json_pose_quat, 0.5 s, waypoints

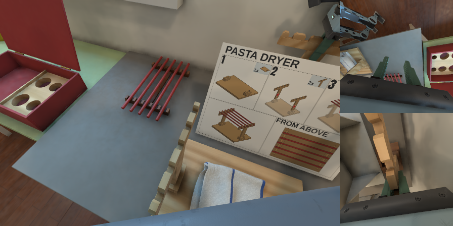R 583 -526 208, 1 0 -100, 86 -52 1, 12. L 397 356 282, -1 -21 -98, 85 52 -12, 40. Base. Head -8 53. Camera 193 -10 507, 60 -8 -80, -14 -99 0
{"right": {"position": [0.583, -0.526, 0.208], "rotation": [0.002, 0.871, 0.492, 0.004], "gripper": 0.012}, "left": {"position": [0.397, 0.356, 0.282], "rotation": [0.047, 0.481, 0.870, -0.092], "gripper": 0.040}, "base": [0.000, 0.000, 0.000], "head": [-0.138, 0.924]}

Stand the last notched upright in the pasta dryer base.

{"right": {"position": [0.594, -0.479, 0.273], "rotation": [0.006, 0.864, 0.500, 0.058], "gripper": 0.000}, "head": [-0.139, 0.923]}
